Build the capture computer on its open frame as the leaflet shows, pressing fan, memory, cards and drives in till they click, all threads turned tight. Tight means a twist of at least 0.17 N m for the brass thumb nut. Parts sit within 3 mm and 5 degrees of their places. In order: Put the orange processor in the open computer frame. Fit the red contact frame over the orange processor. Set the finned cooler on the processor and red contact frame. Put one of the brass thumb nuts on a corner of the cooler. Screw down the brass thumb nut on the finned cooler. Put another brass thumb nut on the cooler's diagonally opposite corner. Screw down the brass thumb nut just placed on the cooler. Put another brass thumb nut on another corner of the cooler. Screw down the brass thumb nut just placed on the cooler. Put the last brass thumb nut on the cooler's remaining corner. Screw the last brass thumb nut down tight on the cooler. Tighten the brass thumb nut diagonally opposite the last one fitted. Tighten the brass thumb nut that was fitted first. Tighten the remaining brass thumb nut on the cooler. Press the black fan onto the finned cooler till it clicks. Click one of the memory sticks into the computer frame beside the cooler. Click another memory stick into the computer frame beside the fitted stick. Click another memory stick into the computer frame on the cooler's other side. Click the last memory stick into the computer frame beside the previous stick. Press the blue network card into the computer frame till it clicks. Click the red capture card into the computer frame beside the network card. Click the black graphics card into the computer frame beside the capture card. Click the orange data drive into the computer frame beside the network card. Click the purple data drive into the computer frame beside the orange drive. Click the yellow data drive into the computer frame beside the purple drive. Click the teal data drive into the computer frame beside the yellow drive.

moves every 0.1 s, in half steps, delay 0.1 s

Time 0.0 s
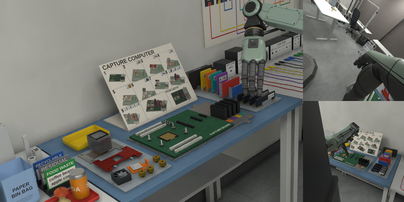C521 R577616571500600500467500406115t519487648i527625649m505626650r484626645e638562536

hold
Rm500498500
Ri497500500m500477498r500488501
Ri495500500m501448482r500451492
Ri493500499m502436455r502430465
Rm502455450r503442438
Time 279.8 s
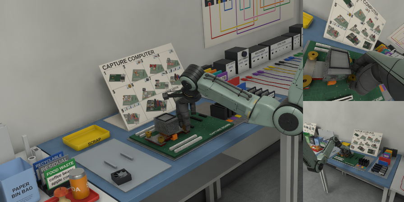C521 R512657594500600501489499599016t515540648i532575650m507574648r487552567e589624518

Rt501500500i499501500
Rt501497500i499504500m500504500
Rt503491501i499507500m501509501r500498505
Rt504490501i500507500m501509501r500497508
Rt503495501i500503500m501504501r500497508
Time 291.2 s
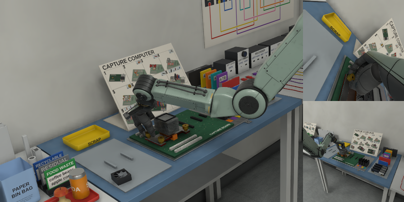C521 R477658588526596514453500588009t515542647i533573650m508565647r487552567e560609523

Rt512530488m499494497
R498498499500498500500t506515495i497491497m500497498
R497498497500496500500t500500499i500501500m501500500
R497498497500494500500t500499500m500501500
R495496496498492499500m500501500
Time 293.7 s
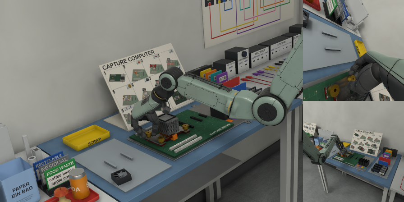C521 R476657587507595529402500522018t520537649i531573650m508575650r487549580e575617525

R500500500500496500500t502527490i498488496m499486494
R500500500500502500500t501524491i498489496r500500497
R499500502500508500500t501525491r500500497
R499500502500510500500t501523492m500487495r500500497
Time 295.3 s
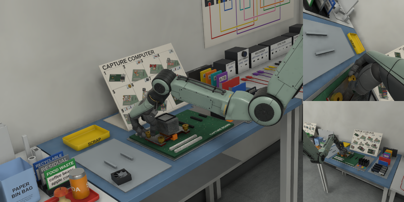C521 R476658587515596525414500551014t516539648i531570649m509574650r486552567e572616523

R499498504500536500500t508532488i498490496m498482492
R499498504501536498500t510534486i497489496m498481491
R499498504501536498500
R499498504500536500500t511534486
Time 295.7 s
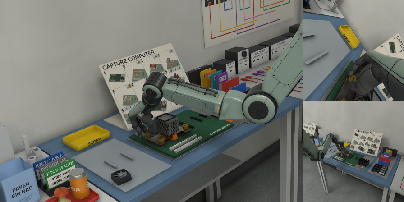C521 R476658587521596520430500571012t514540648i531569648m508573650r486552567e566613522

R499498504500536500500
R502498504501526498500
R502496504501512498500t513534486
hold
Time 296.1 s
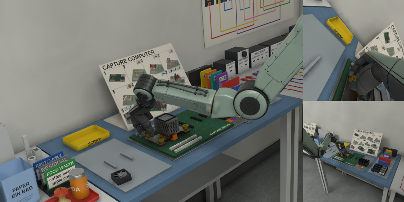C521 R475658587525596515449500586012t513540648i530568648m507573650r486552567e560609523

hold
R502498501500500500500t514534485
hold
hold
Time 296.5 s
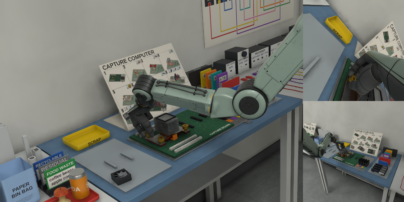C521 R475658587525596515449500586012t514540648i530568649m507573650r486552567e560609523

hold
Rt512528489i498491496m500485493
Rt505511497i499497499m500494498
Rt499500500i500501500m499500500
Rt500499500m500501500
Ri500501500
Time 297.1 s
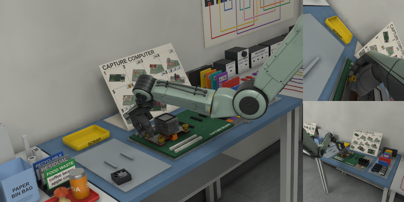C521 R475658587525596515450499586015t513538648i531570649m506574651r486552567e560609523

Rt501500500i500501500m500501500
Rt501499500i500503500m500503500
Rt502494500i499508501m500506500r500499503
Rt504492500i500512501m501507500r500498506
Rt504494500i499511500m501504499r500499507
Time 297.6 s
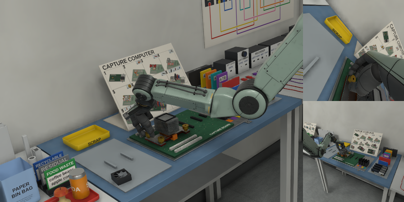C521 R476658587525596515450500587022t515535648i531574649m507578650r487552568e560609523

Rt503498500i500504500r500499507
Rt502501500i500499500r500499506
R498498499t501498500i500500501m500503500r500498505
R500480497498500499500t501495500i500505500m500506500
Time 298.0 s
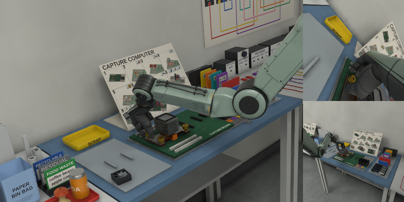C521 R476658587525596515450500587033t519530648i531583650m508582650r487550577e560609523

R499456494t500491500i500509500m500509500
R492448478497500503500t500490500i500510500m500510500
R486454457498500506500t500490500i500509500m500509500
R478474432496500507500
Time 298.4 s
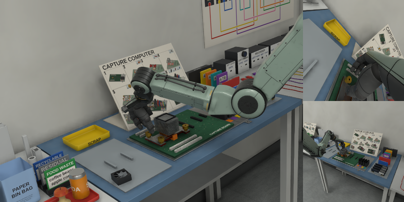C521 R475650585524596514450500586050t519522648i531591650m508591650r487548579e559608522

R471494413494500511500
R465506404494500511500
R467512402492500509500
R467512402491500511500
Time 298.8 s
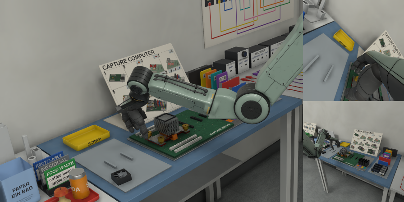C521 R468647567517598511450499586062t519515648i531596650m508597650r487548580e559610515

R467512402493498512500
R467510402493498512500
R465510404493500512500
R469510412493500512500
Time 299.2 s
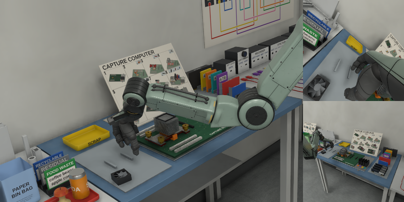C521 R461650545508600505449500586062t519515648i531596650m508597650r487548580e559611507

R473512423494500511500
R481518448496500507500
R490520471496498505500
R496516489
